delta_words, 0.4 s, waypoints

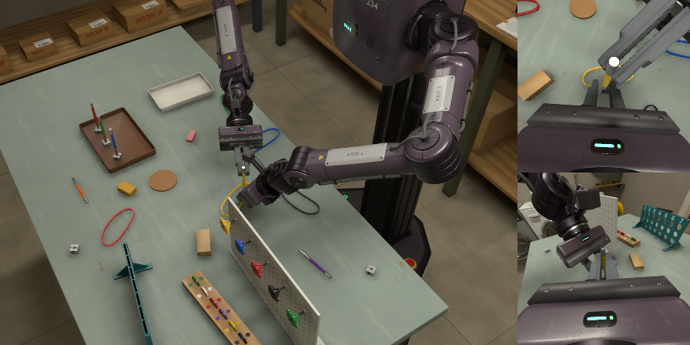R -52 1050 991, 8 25 -96, -100 0 -9, 6. L -50 1128 980, -48 77 42, 66 0 75, 19. Base. Camera 1191, -1 73 68, 100 1 0

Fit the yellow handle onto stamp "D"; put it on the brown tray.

R up 1 tipaway 1 open 17 L left 1 up 4 away 1 tipaway 0 close 19 B500500500
